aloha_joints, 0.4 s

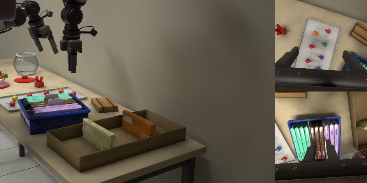R joints 94 45 -115 127 -70 -11 12, 336 -156 224, 0 0 -100, -38 -92 0, 24. L joints -9 1 -9 125 -2 -93 10, 450 161 241, 37 -6 -93, -2 -100 6, 110. Torso joints 857. Base. Camera -587 -1284 564, 73 62 -28, 66 -75 4
[-0.165, 0.016, -0.152, 2.182, -0.028, -1.626, 0.175, 1.00, 1.636, 0.780, -2.001, 2.214, -1.227, -0.192, 0.215, 0.22, 0.857, 0.000, 0.000, 0.000]

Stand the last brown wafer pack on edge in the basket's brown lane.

done
